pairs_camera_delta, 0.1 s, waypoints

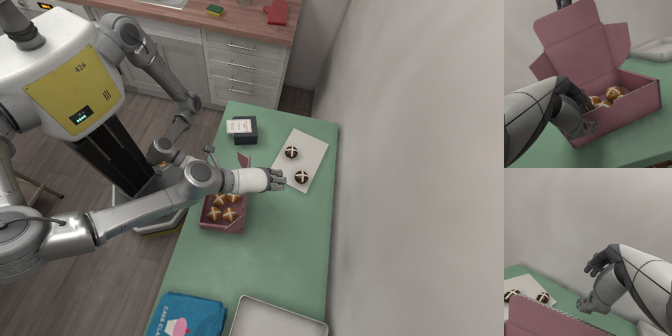R 46 33 713, 39 14 91, 92 -7 -38, 55, tips 13 15 134, 25 87 135, 6 87 135, -12 87 131. L -183 73 969, 25 68 69, -95 4 31, 21, tips 16 -32 134, 26 -69 135, 7 -69 136, -11 -43 71. Base. Camera 976, 6 -45 -89

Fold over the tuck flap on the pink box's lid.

R: position x=+1 y=-1 z=+0 rotation rx=+0.1 ry=+0.0 rz=+0.0 grip=+1 thumb thumb_x=+0 thumb_y=+1 thumb_z=+0 index index_x=+0 index_y=+1 index_z=+0 middle middle_x=+0 middle_y=-1 middle_z=+0 ring ring_x=+0 ring_y=-1 ring_z=+0 | L: position x=+0 y=+1 z=+1 rotation rx=-0.1 ry=-0.1 rz=+0.0 grip=-1 thumb thumb_x=+0 thumb_y=+1 thumb_z=+0 index index_x=+0 index_y=+0 index_z=+0 middle middle_x=+0 middle_y=+0 middle_z=+0 ring ring_x=+0 ring_y=-1 ring_z=-1 | base forward=+0 left=+1 turn_left=+0.0
